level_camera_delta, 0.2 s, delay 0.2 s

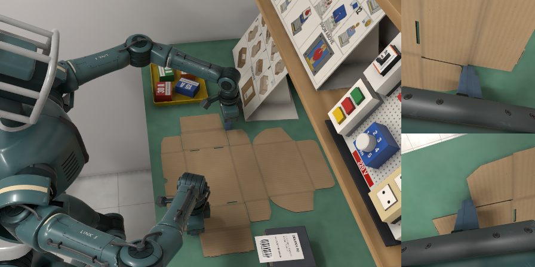R -17 1113 689, 1 100 0, -14 0 99, 0. L 97 1113 1107, 2 100 0, -15 0 99, 0. Base. Camera 1946, 0 72 69, 100 0 0

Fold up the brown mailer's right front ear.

R484499497500500500501 L477505487499500501501 B500500500
